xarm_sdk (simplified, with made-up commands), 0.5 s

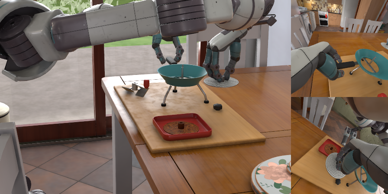R 645 -475 946, 1 0 -100, -93 36 -1, 7, tips 21 45 152, 34 73 154, 9 73 153. L 742 -99 902, -25 -56 -79, -91 41 0, 30, tips 21 -33 153, 30 -83 155, 6 -83 154. Camera -465 -1500 1406, 58 74 -34, 79 -61 1
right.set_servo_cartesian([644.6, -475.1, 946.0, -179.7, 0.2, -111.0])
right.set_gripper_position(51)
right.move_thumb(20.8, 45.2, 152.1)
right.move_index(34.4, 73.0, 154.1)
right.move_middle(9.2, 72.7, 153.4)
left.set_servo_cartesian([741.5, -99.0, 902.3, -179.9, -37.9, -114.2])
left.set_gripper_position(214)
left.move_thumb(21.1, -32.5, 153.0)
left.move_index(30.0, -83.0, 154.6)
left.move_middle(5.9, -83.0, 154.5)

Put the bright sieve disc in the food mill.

right.set_servo_cartesian([658.1, -354.5, 962.1, -179.9, 0.1, -111.0])
right.set_gripper_position(0)
right.move_thumb(23.8, 63.9, 145.2)
right.move_index(32.0, 63.0, 150.8)
right.move_middle(8.3, 65.3, 150.1)
left.set_servo_cartesian([742.5, -99.0, 901.6, -180.0, -37.9, -114.1])
left.set_gripper_position(211)
left.move_thumb(21.3, -33.3, 153.0)
left.move_index(30.0, -83.1, 154.5)
left.move_middle(5.9, -82.9, 154.4)
